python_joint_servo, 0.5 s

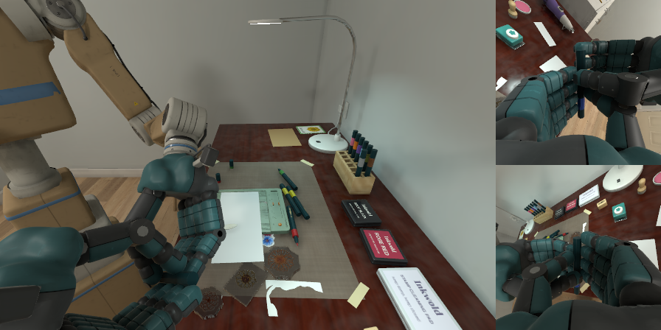R joints 57 -3 45 55 -68 68, 711 141 207, 21 80 -56, 61 -55 -57, 10, tips 0 -21 180, 43 15 183, 14 15 183, -14 15 183, -43 15 183. L joints 24 18 93 49 -67 99, 675 157 183, 61 -55 -57, -21 -81 55, 11, tips 0 25 180, 43 -12 183, 14 -12 183, -14 -12 183, -43 -12 183. Torso joints 545. Camera 909 108 485, -63 58 -52, 69 73 -2
right.servo_j([0.994, -0.049, 0.777, 0.955, -1.192, 1.194])
right.gripper.move(0.010)
right.move_thumb(0.000, -0.021, 0.180)
right.move_index(0.043, 0.015, 0.183)
right.move_middle(0.014, 0.015, 0.183)
right.move_ring(-0.014, 0.015, 0.183)
right.move_little(-0.043, 0.015, 0.183)
left.servo_j([0.411, 0.307, 1.624, 0.854, -1.170, 1.722])
left.gripper.move(0.011)
left.move_thumb(0.000, 0.025, 0.180)
left.move_index(0.043, -0.012, 0.183)
left.move_middle(0.014, -0.012, 0.183)
left.move_ring(-0.014, -0.012, 0.183)
left.move_little(-0.043, -0.012, 0.183)
torso.move(0.545)

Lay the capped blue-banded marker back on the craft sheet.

right.servo_j([0.996, -0.049, 0.773, 0.955, -1.192, 1.194])
right.gripper.move(0.016)
right.move_thumb(0.000, -0.024, 0.180)
right.move_index(0.043, 0.019, 0.184)
right.move_middle(0.014, 0.019, 0.184)
right.move_ring(-0.014, 0.019, 0.184)
right.move_little(-0.043, 0.019, 0.184)
left.servo_j([0.411, 0.307, 1.624, 0.854, -1.170, 1.720])
left.gripper.move(0.000)
left.move_thumb(0.000, 0.002, 0.171)
left.move_index(0.043, -0.003, 0.179)
left.move_middle(0.014, -0.003, 0.179)
left.move_ring(-0.014, -0.003, 0.179)
left.move_little(-0.043, -0.002, 0.179)
